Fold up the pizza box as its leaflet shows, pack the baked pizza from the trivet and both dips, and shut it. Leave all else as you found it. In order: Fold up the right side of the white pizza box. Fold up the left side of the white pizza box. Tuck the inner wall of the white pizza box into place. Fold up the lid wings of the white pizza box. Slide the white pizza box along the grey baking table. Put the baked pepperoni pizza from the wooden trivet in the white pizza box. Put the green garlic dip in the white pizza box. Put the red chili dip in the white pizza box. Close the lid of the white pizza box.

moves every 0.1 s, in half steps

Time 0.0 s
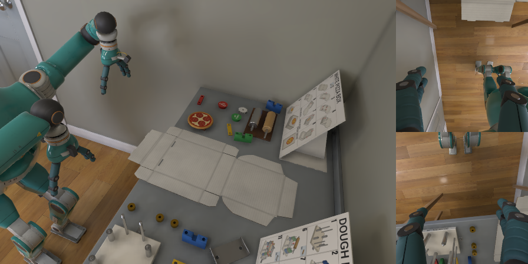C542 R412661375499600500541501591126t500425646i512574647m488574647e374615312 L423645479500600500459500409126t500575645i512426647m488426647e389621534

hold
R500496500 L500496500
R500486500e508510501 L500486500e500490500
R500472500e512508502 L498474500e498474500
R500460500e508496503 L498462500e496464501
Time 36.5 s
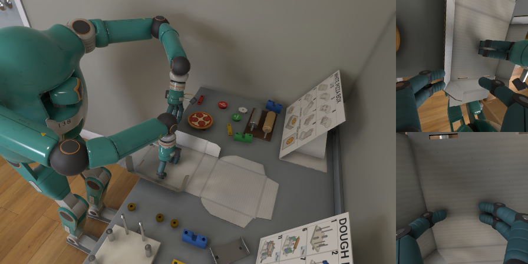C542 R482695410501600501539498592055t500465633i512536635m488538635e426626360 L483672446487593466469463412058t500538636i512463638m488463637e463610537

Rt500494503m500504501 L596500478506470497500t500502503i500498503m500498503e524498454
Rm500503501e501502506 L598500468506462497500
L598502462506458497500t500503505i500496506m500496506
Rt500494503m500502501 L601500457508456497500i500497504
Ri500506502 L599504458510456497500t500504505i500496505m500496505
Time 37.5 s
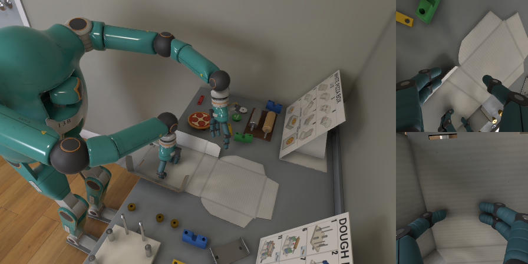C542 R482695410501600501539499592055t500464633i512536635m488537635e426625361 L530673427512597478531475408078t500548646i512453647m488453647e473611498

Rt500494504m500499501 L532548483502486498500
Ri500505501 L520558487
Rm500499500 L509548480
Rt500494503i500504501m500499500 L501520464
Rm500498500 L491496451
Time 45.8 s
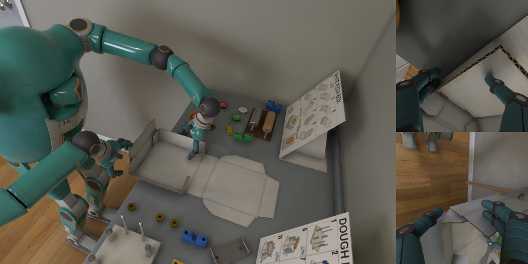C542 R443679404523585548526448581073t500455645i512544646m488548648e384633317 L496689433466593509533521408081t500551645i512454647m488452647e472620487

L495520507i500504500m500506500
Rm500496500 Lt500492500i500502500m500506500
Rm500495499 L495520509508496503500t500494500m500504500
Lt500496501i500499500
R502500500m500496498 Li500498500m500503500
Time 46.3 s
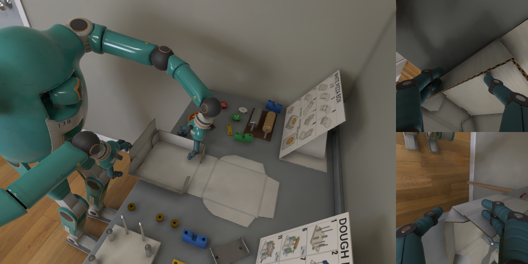C542 R443679404522585547526448581072t500455645i512544646m488546649e384633317 L496689433464593508535521409077t500550645i512458647m488453646e472620487

R502500500498498498500t500497500i500503500m500500498 Lt500497501m500502500
R507502495496488488500 Li500498500
R515504492495478477500t500497500i500503500m500502499 Lt500497501m500501500
R518504487491468467500t500498500m500503499
R521502489491466463500t500498500i500502500m500503499 Lt500498501i500499500
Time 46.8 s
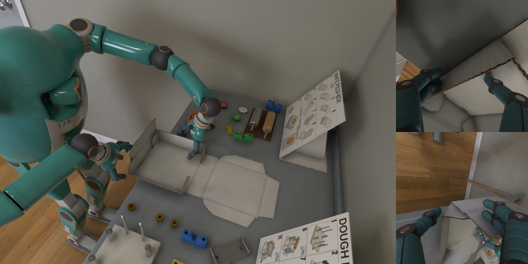C542 R445680402528583547505449586077t500452645i512547646m488546647e382633316 L496689433464593508536521409079t500550645i512456647m488453646e472620488

R523496507501478478500m500503499
R524492527512494496500m500503499
R527490534517506506500
R525490533518510510500m500502500
R523492531516510514500
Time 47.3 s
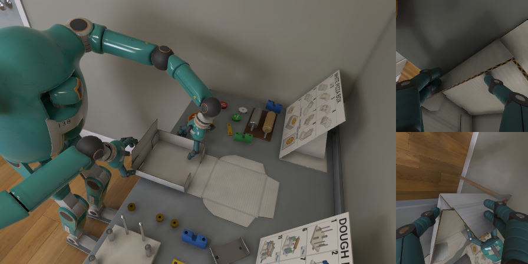C542 R450678407531578555495444582081t500450645i512548646m488549646e384635318 L496689433464593508536521409079t500550645i512455647m488453646e472620488

R522494527514510514500m500501501
R517498518509508509500m500500501
Rt500503501
Rt500505501
Rt500506501
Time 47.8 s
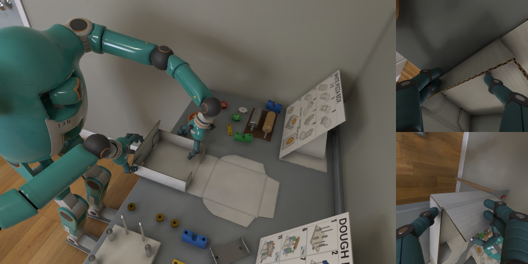C542 R453676411529576559505438578084t500447645i512548646m488549647e387637320 L496689433465593508536521409079t500550645i512455647m488453646e472620488

R507502505502502502500
R518504499496510515500t500507501m500499500
R529508494490520530500
R536514497480532541500t500507500
R537518503470540547500t500506500e591464556
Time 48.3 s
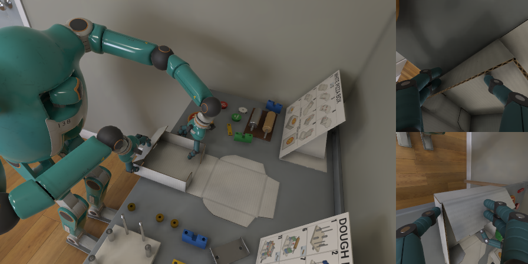C542 R458678410518587546532451581080t500452646i512548646m488549646e396634324 L496689433465593508536521409079t500550645i512455647m488453646e472620488

R533520505462546546500
R529524504458544542500t500504500
R521530507449526536500
R512532512440506531500
R500528512440490531500i500499501
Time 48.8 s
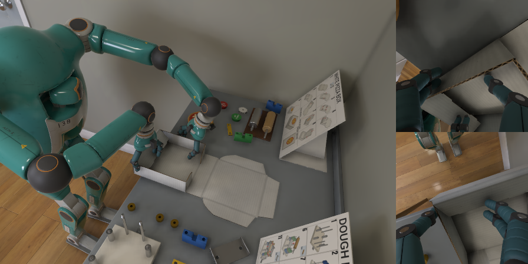C542 R462684410494600500559504581082t500450645i512550646m488548647e420624346 L496689433465593508536521409079t500550645i512455647m488453646e472620488

R493518509446484530500
R489508506457488526500i500497501e541472589 L497522505
R491500505467494521500t500502500i500499501m500502500e531464574 L498526500
R493496505470496518500t500501500e524464569
R493496505472498518500t500497500i500501501m500505500e518472568
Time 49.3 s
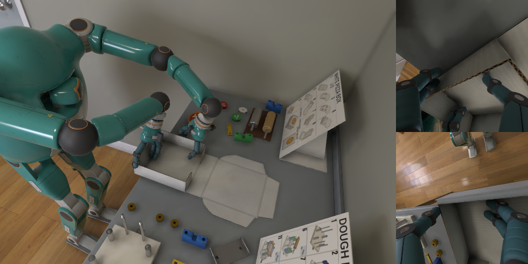C542 R460684411476591467548541578083t500451646i512552647m488550647e430617369 L496689432465593507536521409077t500547645i512455647m488450646e472621487

R495498507480500513500t500496500e512480559
R498500512487500508500t500495500i500500501m500504500
R503500518495502505500t500494500i500503501m500504500e505490534
R503500522502502502500i500504500e505488523
R506498525504502497500t500494500i500509499m500504500e502492516
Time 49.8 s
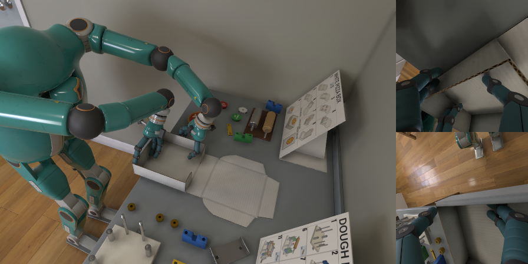C542 R460683415471588462548548574093t500444646i512553648m488555647e432613380 L496689432465593507536521409077t500546645i512455647m488450646e472621486

R506500527504502497500t500496500e502498516
R506500527506502497500t500495500i500512499m500505500e502500516
R506500525506502499500t500498500i500509499m500503500
R503498520506498501500t500495500i500512498m500506500
R494502515507492505500i500508498m500504500
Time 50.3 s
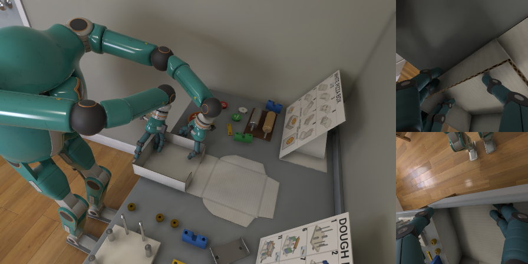C542 R461683420472590466550544575107t500438646i512563647m488561647e433612383 L496689432465593507536521409077t500546645i512455647m488450646e472621486

R487502510508486511500t500496500i500509498m500504500
R485502506508484513500
R487502506505488509500
Ri500503499
R489502508503494506500i500501500 L497524508510498503500
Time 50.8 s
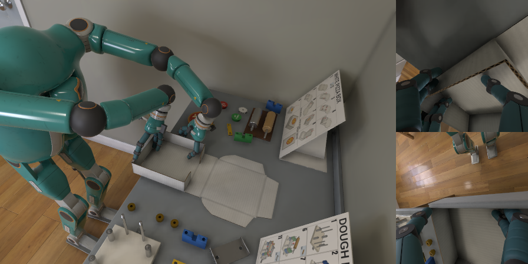C542 R460683421471590467543543579116t500434646i512570646m488565647e433613383 L496690432464593507535521409076t500544645i512455647m488448646e472621486

Ri500500499
R493504507i500498500
R497508508507500503500i500497500
R499510510510506501500
R499516508514504496500i500499501
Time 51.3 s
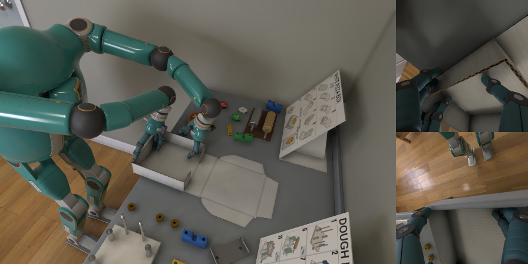C542 R460684422470591472547539579115t500433645i512565646m488565647e432614382 L496690432465593508535521409076t500544645i512455647m488448646e472621486

R499518506515498494500
R499524504515496494500
R498530502517496493500i500502499
Rt500509503
Rt500513504
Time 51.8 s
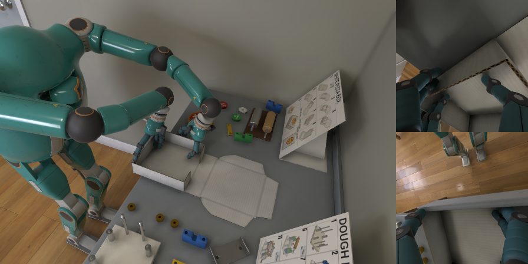C542 R461685423474594478547533582122t500425642i512563647m488565647e432615378 L496690433465593508535521409076t500545645i512455647m488448646e471621486

R493526497510500497500t500515505
Rt500517506i500504499
Rt500518506
Rt500520506
R495524497t500521506
R497514494503504493500t500513505i500499500m500499500
R499502492495508493500t500513504i500495501m500496501 L499524506509498505500
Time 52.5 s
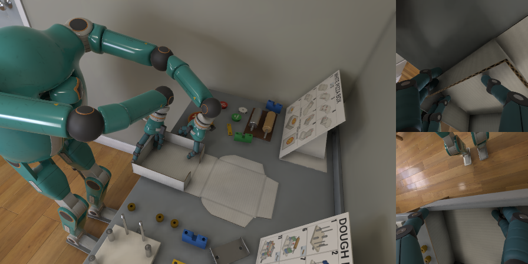C542 R461685423474593474549536580118t500429644i512566646m488564647e432614379 L496690432465593508535521409076t500545645i512455647m488448646e472621486

R500490488497506490500t500512504i500493502m500495501 L499522510509508505500
R502478486501504490500t500512503i500492502m500494501 L502520512510516503500
R503464479510498486500i500495501e494464444 L499510510510514503500
R500456474520490485500t500498499i500502499m500502499 L497498510510508503500i500497500m500500501
R498456474524486486500i500502499m500502499 L497484508t500503500m500498500
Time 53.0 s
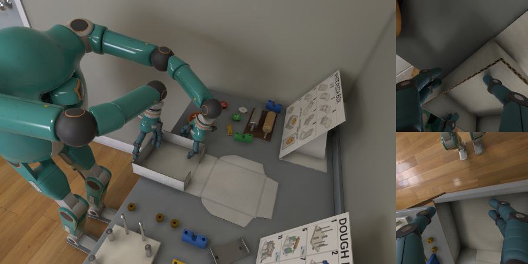C542 R461676418485597480550525583103t500439647i512559648m488560648e431608369 L497689434465593514525523406078t500548646i512454647m488453647e472620485

R495464479521486489500t500502500i500498500m500497500 L499466506t500502500
R486480484515482492500t500502499i500500499m500500499 L505438509500500500500t500501500
R478496487510478497500t500509500i500495500m500494500 L516422514495498497500
R485504492504484499500t500498499i500502499m500501499 L546428514484496486500
R493506497t500497499 L576444511472492474500
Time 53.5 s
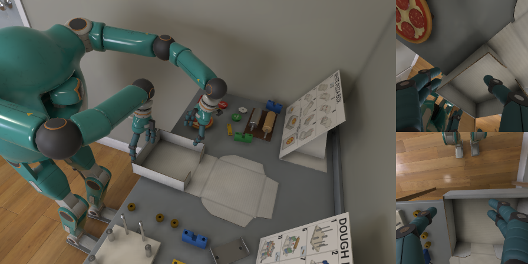C542 R458672414492599489537513592098t500442646i512558647m488557647e427605356 L504671436472596506529514405080t500550646i512453647m488452646e473611491

L596460510465490467500
Rm500502500 L602466510462490463500
L604472509460490461500
L604476509458490462500
L600492506454490462500
